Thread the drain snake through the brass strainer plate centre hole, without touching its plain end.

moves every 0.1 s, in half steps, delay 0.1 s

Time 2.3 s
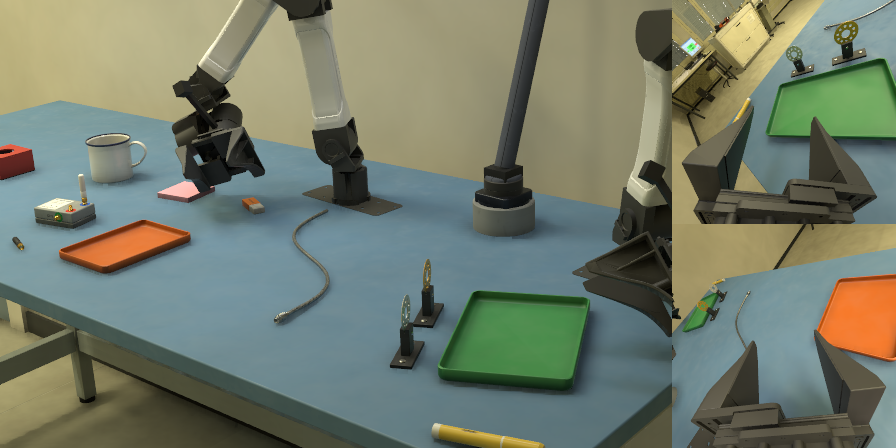C520 R440631701494540409403519514075 L566634568407535494515555582075

hold
R504498495504494505500 L498500501492504496500
R508492487510484510500 L497498502480510490500
R516490478516474518500 L490496507467518485500
R523488468522462523497 L486496511454526482500
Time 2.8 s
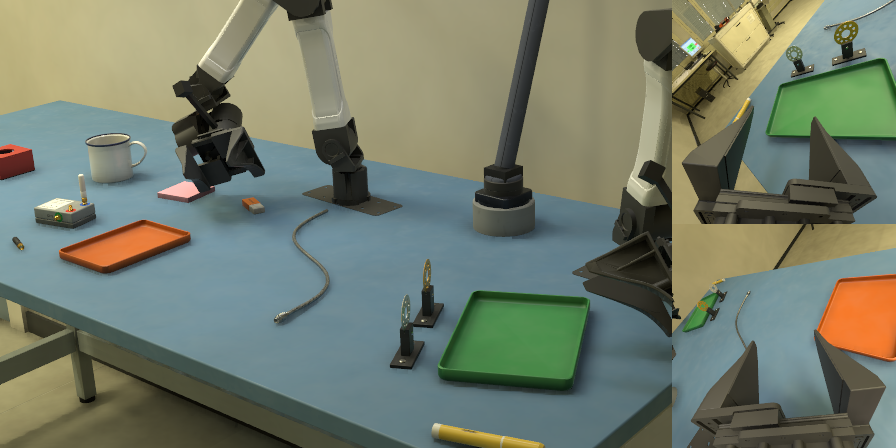C520 R440631700495540409403518514075 L566634568407535494516555582075

R530488460526454528500 L481496514445532479500
R536490458527450530500 L480500517442536478500
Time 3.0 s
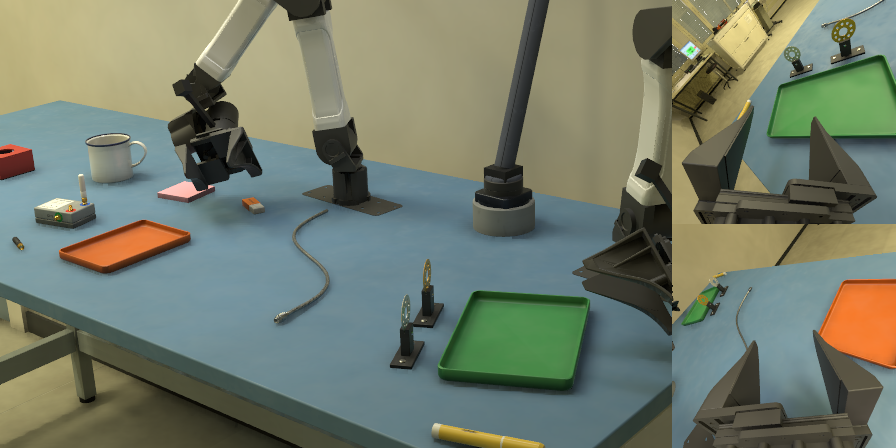C520 R441630698499543410401514508072 L565633569407537496520560578075

R539494459527448530500 L482504516442536478500
R539496462526448528500 L483504515443538480500
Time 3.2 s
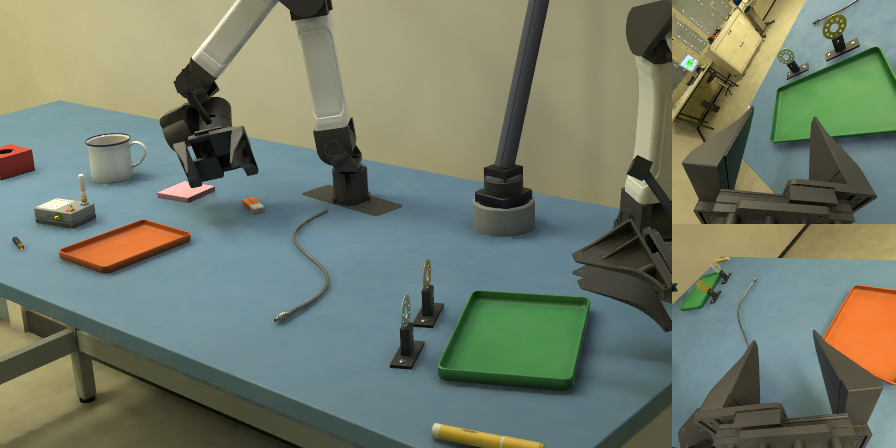C520 R443629695505547412400508498072 L563633571408540498528566569075

R539496462526448528500 L483504515443538480500
R537496463525448531496 L483504515443540480500
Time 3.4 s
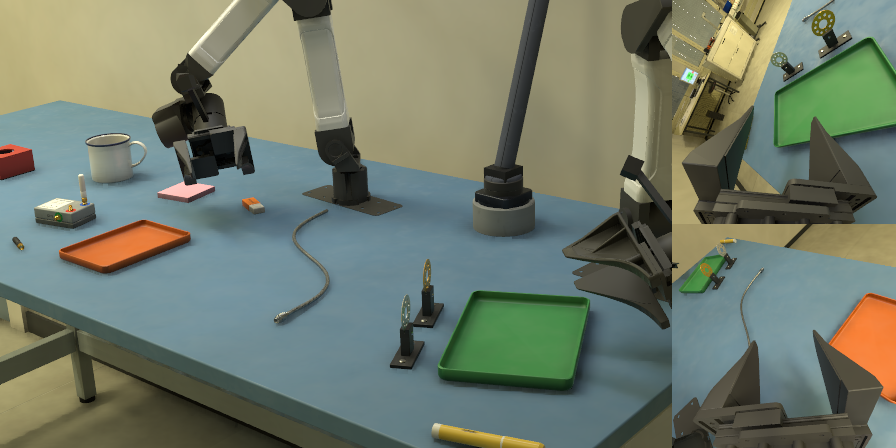C520 R445629691512552415401502487072 L561633573410543501535572560075

R537496463525448531500 L483506515443540483500
R535496467524448532500 L483506515443540483500
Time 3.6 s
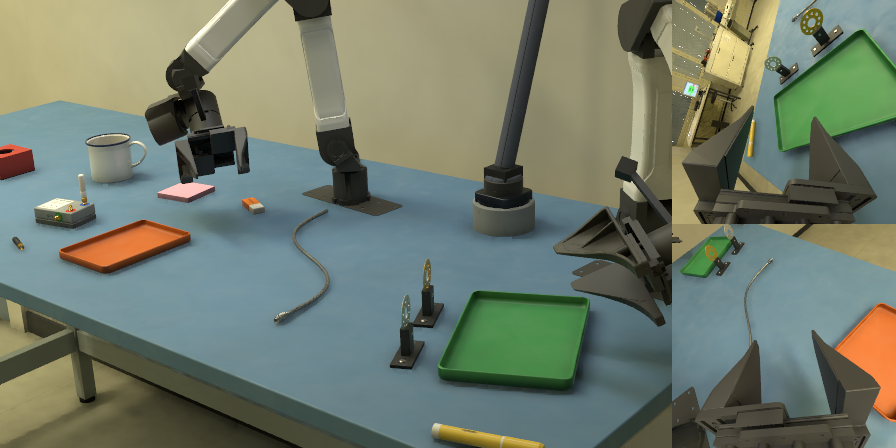C520 R447629688519557420403497476068 L560633574411546504542576549075

R533500468523448531500 L482506513444540484500
R532506469521448529500 L482506513445540486500
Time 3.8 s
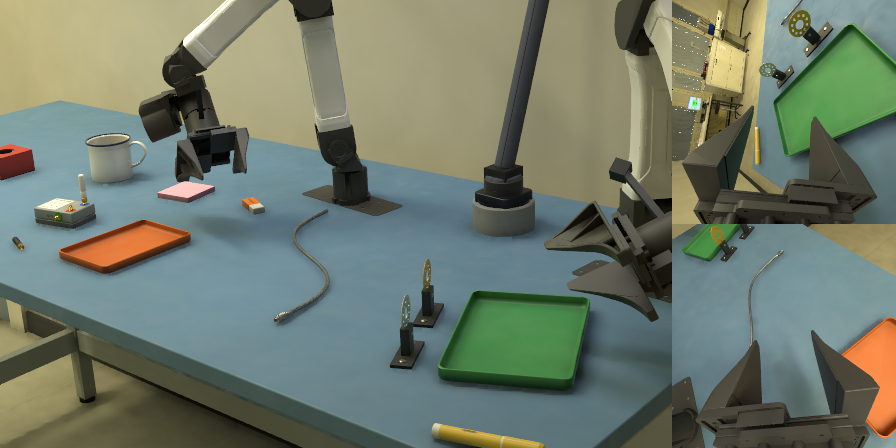C520 R449629685524561425407493464068 L559633576413549507548580537075

R532508469520448527500 L481506511443542487500
R530510470520448527497 L482506509445542489500
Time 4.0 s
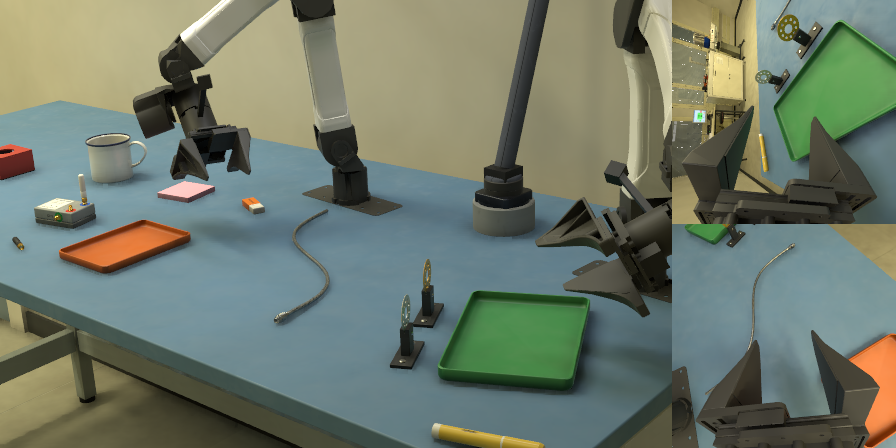C520 R451628682528566430412488453068 L557633578415552510553581524075

R529510471520448527500 L482506509445542489500
R527510473519448529500 L482506506444542491500
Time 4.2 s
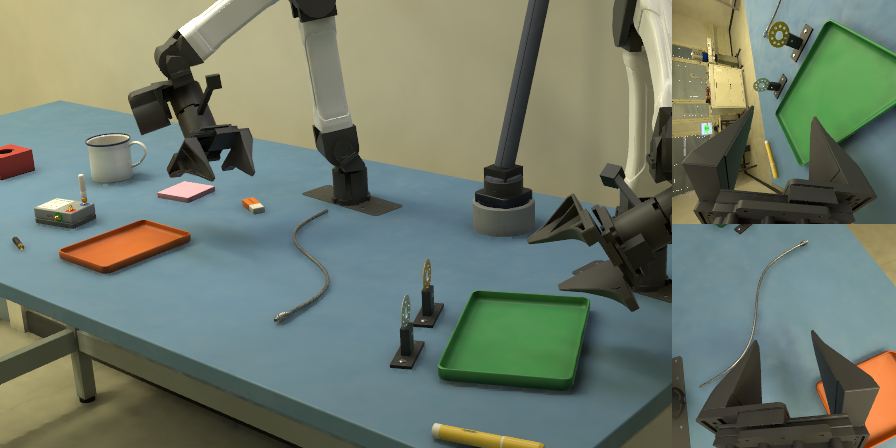C520 R454628679531570436419484443065 L555634580417555513556582511075

R525510469517448530500 L482506503445540493500
R521512467515448534497 L484504499449536495500
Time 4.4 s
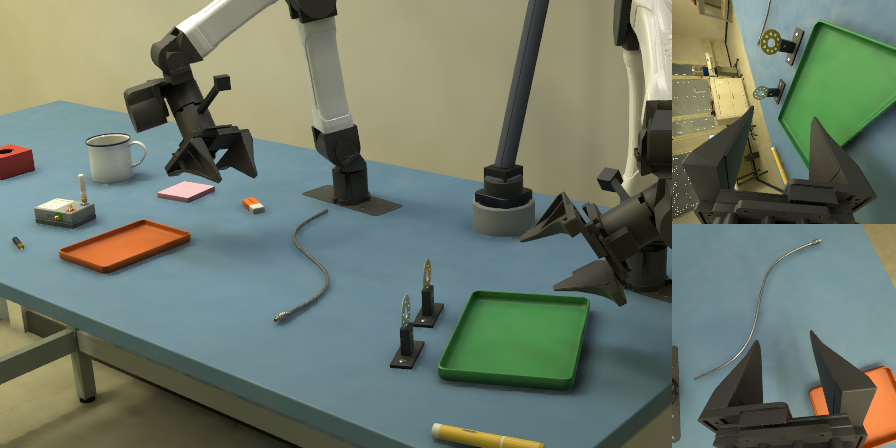C520 R456628676533574442428481434065 L554634582420557515558582498075

R517512463513448535500 L486504495456530495500
R514512462513450538500 L491502492462524496500
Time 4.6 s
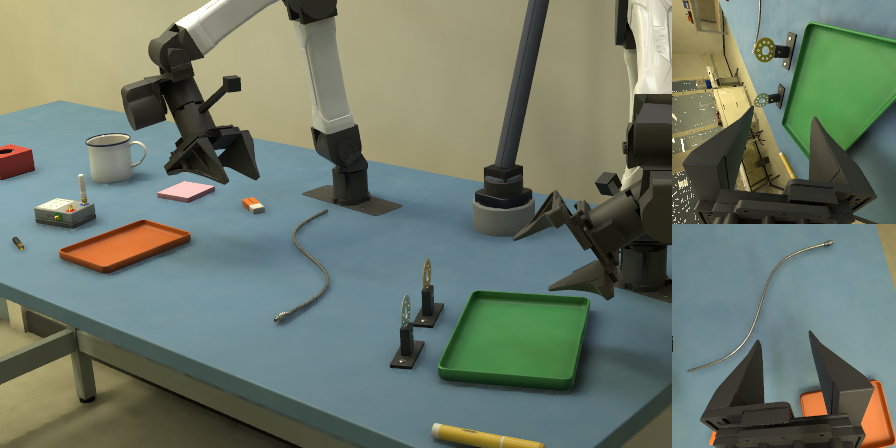C520 R458628673534578448438477425062 L553635584421560517558580485075

R514512462510450537500 L494498489
R516510461510450537500 L497496485
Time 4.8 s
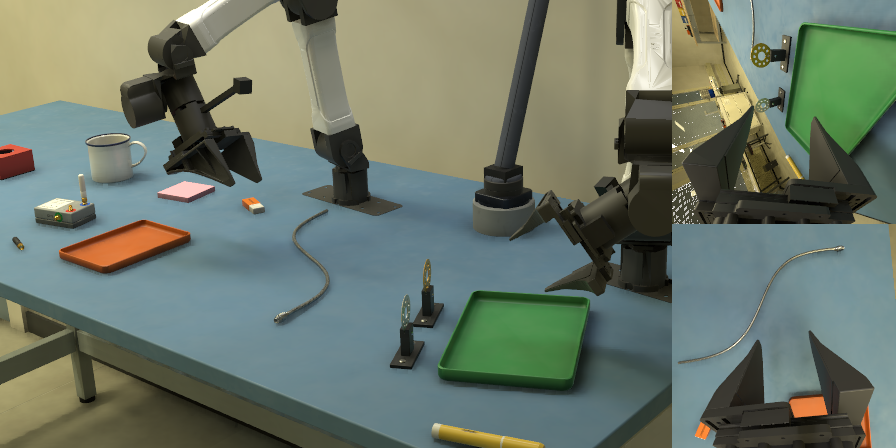C520 R460629669534581453449474418062 L552635585423561518557579477075

R516510461508450538500
R518512460508450538496 L495494484483506500500
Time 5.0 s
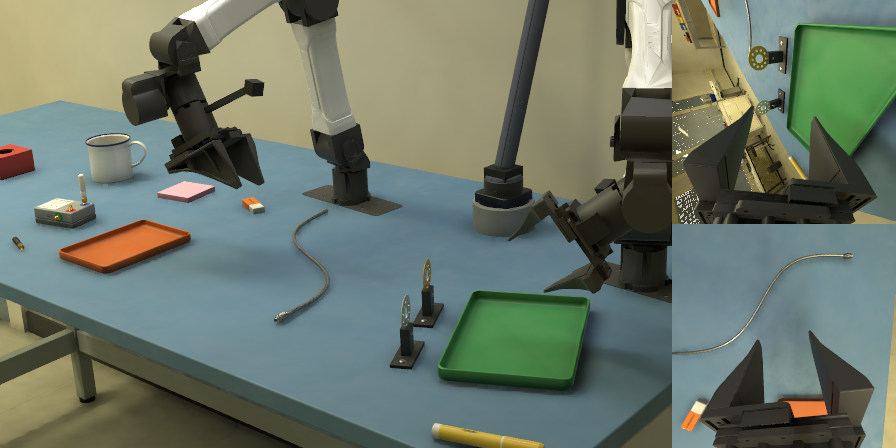C520 R462629666533585458461472413062 L552636585424562518557578473075

R518512460508450538500 L497494485
R518512460507450540500
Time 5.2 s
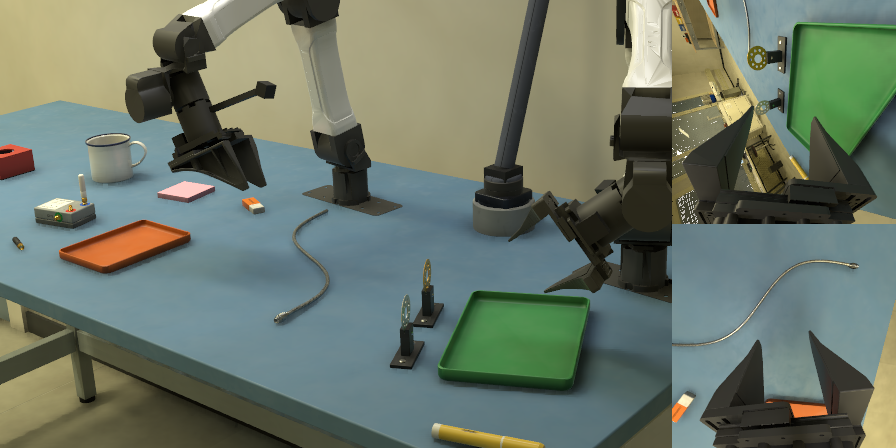C520 R464628663530587462473470409058 L552636585424562518557577472075

R515512457505452541500
R513514453502452540500
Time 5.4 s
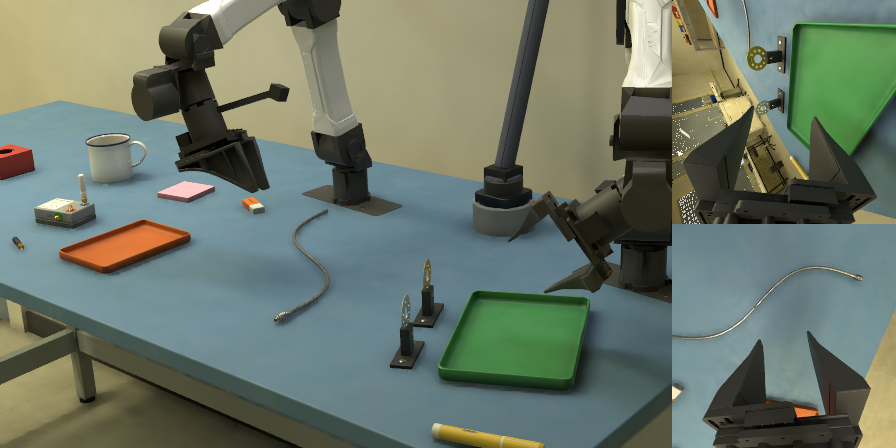C520 R466629660528590467486469406058 L552636585424562518557577471075

R510516450501452542500
R507518445499452543496
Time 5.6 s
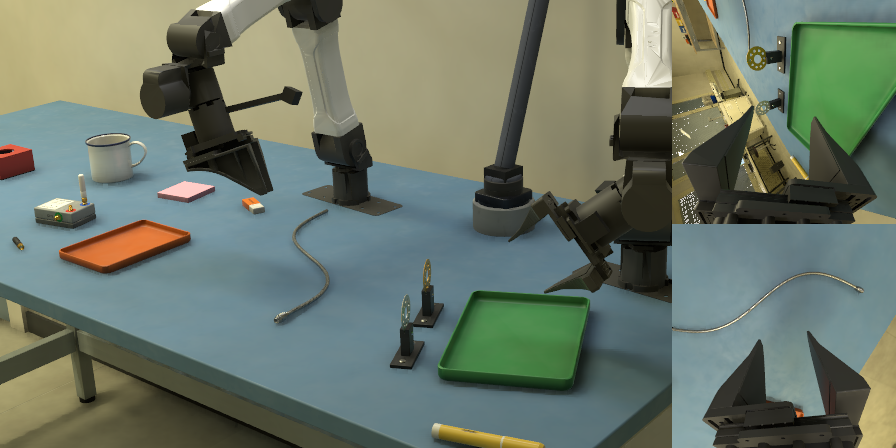C520 R469629657524592470499470405058 L552636585424562518557577471075

R507518442498452544500
R508516440496454545500
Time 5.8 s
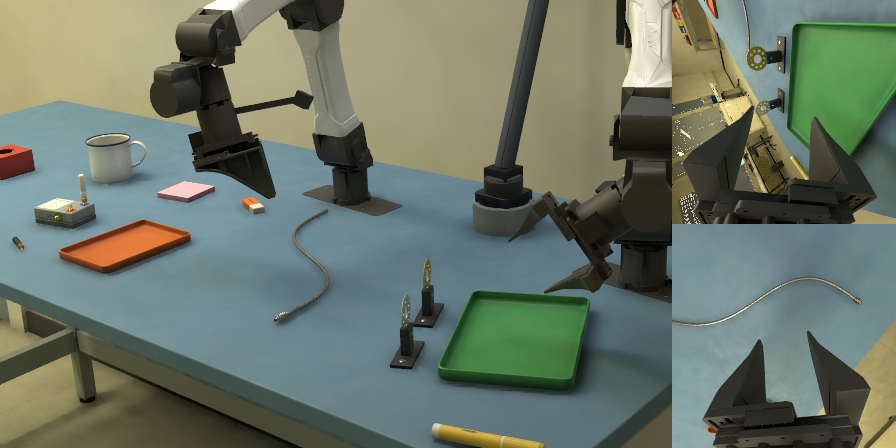C520 R471630654520594473512470405054 L552636585424562518557577471075

R511516437494454546500
R510516436492454546497
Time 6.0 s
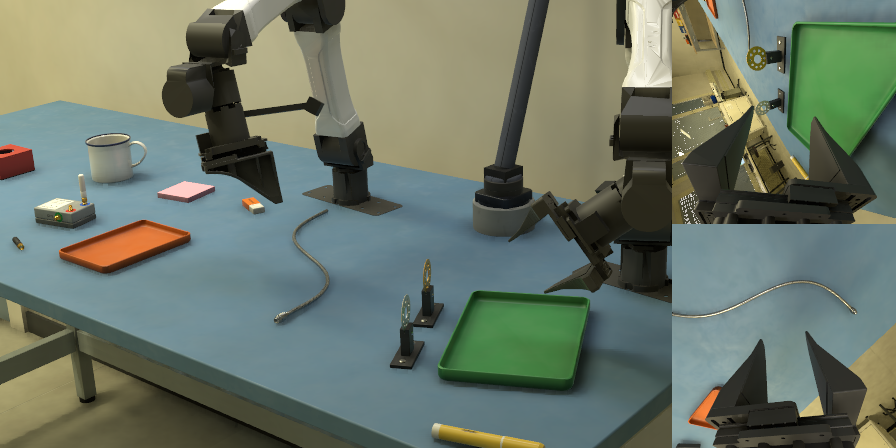C520 R473630650515595474525471407054 L552636585424562518557577471075

R512518432490456547500
R511520427488456548500
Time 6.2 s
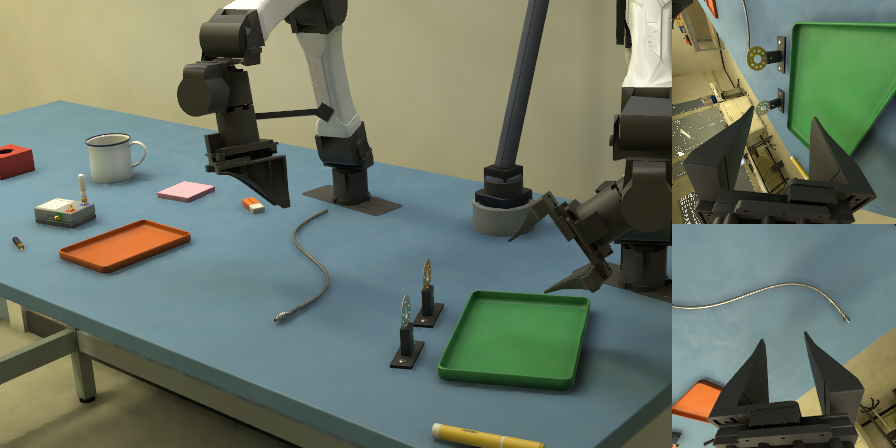C520 R475631646510596474537473411051 L552636585424562518557577471075

R512526429488458548500
R512536432490458547497
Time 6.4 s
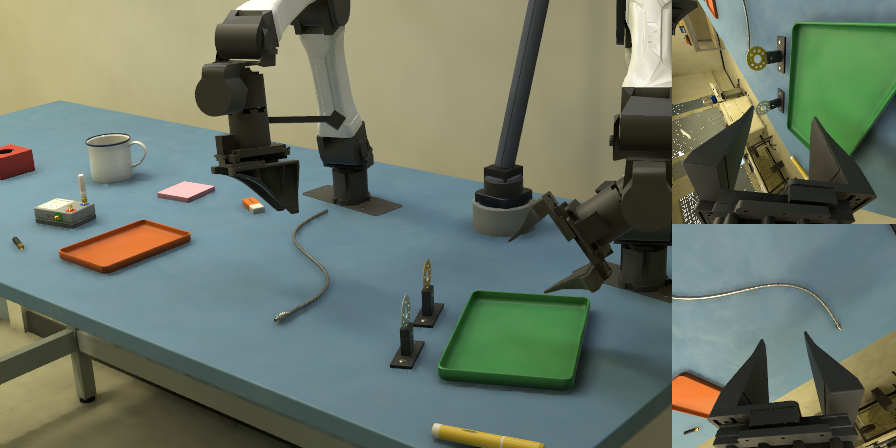C520 R478632643504596474548475416051 L552636585424562518557577471075

R513542431488458548500
R511544427487460549500
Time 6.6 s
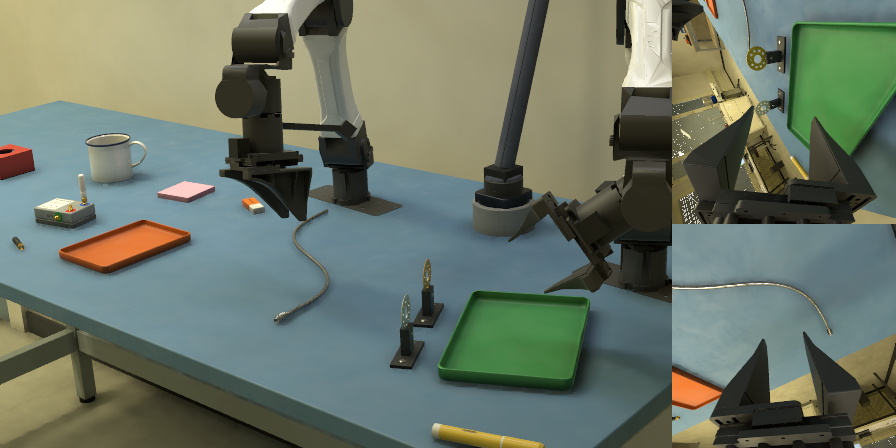C520 R480634639498596472558478422048 L552636585424562518557577471075

R513550426486462552500
R514560428486464552496
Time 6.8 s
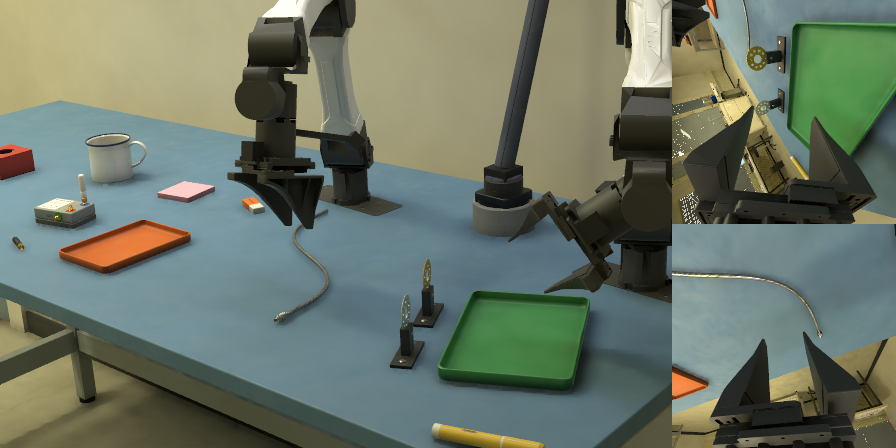C520 R482635634491594468567482428048 L552636585424562518557577471075

R507566432485468551500
R499568441484474549500
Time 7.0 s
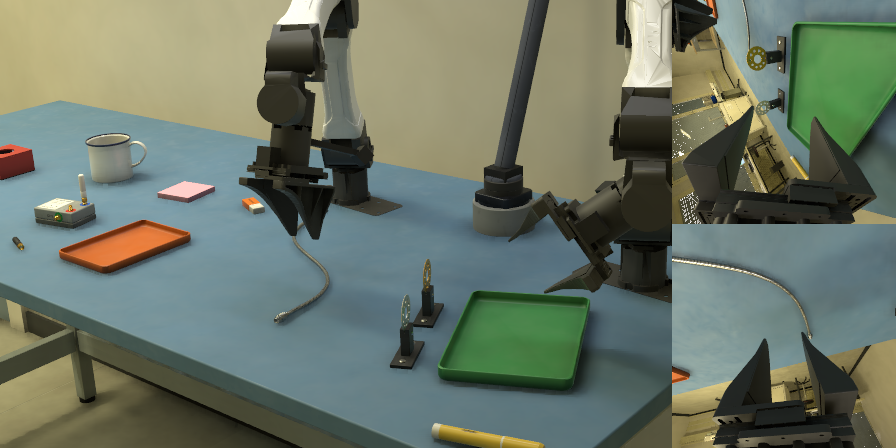C520 R485638630485592464575487435044 L552636585424562518557577471075

R489562451485482543500
R483552460486488535500
